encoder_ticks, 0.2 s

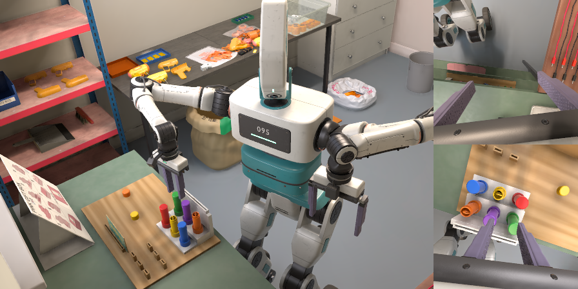R joints 113 58 -105 124 -78 87 68, 368 -233 176, 1 0 -100, -8 -100 0, 47. L joints 9 119 14 128 -53 89 -141, 289 333 285, 0 0 -100, 0 100 0, 128. Torso joints 316. Base. Camera 1161 690 1259, -60 -53 -60, -61 79 -9
3332,2712,854,3461,1162,3038,2825,47,2148,3406,2204,3504,1443,3059,443,128,316,0,0,2048

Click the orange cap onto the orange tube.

3356,2813,828,3448,1150,3069,2716,47,2147,3407,2205,3503,1444,3059,443,128,315,0,0,2048
